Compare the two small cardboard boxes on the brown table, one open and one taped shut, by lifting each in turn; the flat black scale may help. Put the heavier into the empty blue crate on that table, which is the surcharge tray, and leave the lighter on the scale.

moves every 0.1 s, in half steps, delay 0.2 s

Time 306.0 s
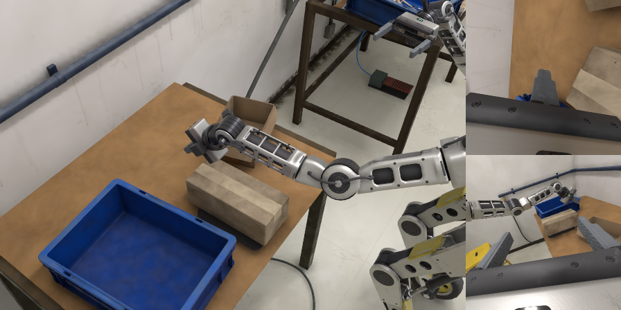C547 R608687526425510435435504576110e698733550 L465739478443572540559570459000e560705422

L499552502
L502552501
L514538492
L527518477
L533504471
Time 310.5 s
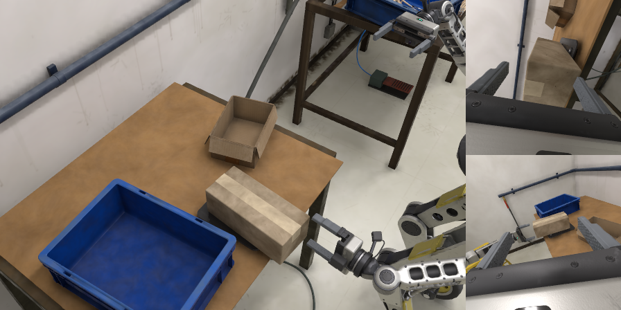C547 R608687526425510435435504576110e698733550 L549760424425499566499600501110e659740391

hold
L500500500
hold
L498500501
L495500504
L490500509
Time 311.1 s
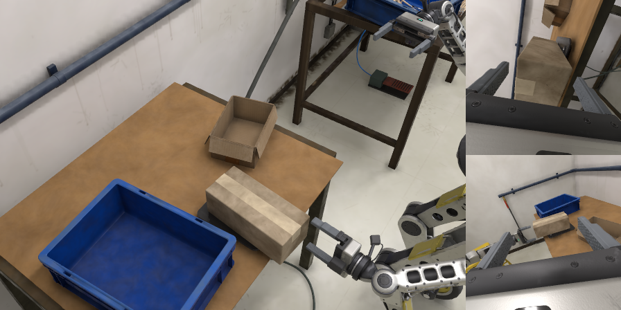C547 R608687526425510435435504576110e698733550 L549763424425500566500600500110e658740391

L482500516
L473500523
L469500528
L467500529
L467500529
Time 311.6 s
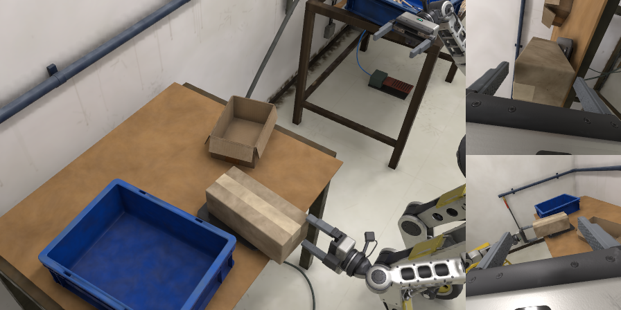C547 R608687526425510435435504576110e698733550 L546763427425500566500600500110e655742392

L466500527
L470500526
L477500521
L485500513
L492500507
